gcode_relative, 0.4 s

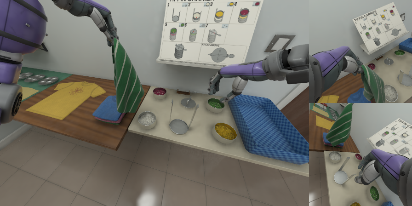R 447 -217 1114, 12 7 -99, 86 50 14, 27, tips 15 26 125, 21 68 125, 4 68 125, -12 69 122. L 593 150 1244, 5 -30 -95, -90 39 -17, 0, tips 15 -46 125, 21 -54 126, 3 -48 126, -12 -47 122. Base. Head 0 42. Camera 166 0 1331, 74 0 -67, 0 -100 0

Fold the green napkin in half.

T1 G91 G1 X0.0 Y0.0 Z0.0 A0.0 B0.0 C0.0 S27.5
M100 (base) -1.7 35.9 -0.7
